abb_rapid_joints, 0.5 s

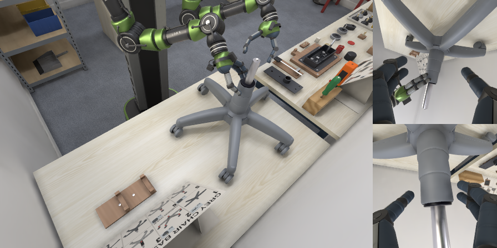R joints -48 14 102 -45 -79 -72, 549 175 285, 53 49 -69, -67 74 2, 76, tips 0 -46 145, 12 47 147, -12 47 147. L joints 50 -10 128 42 -81 -158, 422 355 276, 44 -63 -64, 74 66 -14, 95, tips 0 57 146, 12 -56 147, -12 -55 147. Torso joints 656. Base. Camera 967 -295 855, -49 28 -83, 44 90 4
T_ROB_R: MoveAbsJ [-48.2,14.2,102.1,-44.7,-78.9,-72.2], vmax, fine, tool0;
T_ROB_R: g_MoveTo 76.0;
T_ROB_R: Set_thumb [0.0,-46.0,145.3];
T_ROB_R: Set_index [11.5,46.9,147.0];
T_ROB_R: Set_middle [-11.5,47.2,147.1];
T_ROB_L: MoveAbsJ [50.3,-9.6,127.6,42.2,-81.3,-158.4], vmax, fine, tool0;
T_ROB_L: g_MoveTo 95.3;
T_ROB_L: Set_thumb [0.0,56.7,145.5];
T_ROB_L: Set_index [11.5,-55.8,146.7];
T_ROB_L: Set_middle [-11.5,-55.5,146.6];
Set_torso [655.7];
Set_base [0.0,0.0,0.0];

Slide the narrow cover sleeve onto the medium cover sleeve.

T_ROB_R: MoveAbsJ [-43.3,2.7,118.2,-41.1,-79.4,-78.6], vmax, fine, tool0;
T_ROB_R: g_MoveTo 90.5;
T_ROB_R: Set_thumb [0.0,-54.3,145.8];
T_ROB_R: Set_index [11.5,54.3,146.8];
T_ROB_R: Set_middle [-11.5,52.9,147.0];
T_ROB_L: MoveAbsJ [50.3,-9.6,127.5,42.2,-81.3,-158.5], vmax, fine, tool0;
T_ROB_L: g_MoveTo 95.8;
T_ROB_L: Set_thumb [0.0,56.8,145.3];
T_ROB_L: Set_index [11.5,-55.8,146.6];
T_ROB_L: Set_middle [-11.5,-56.1,146.3];
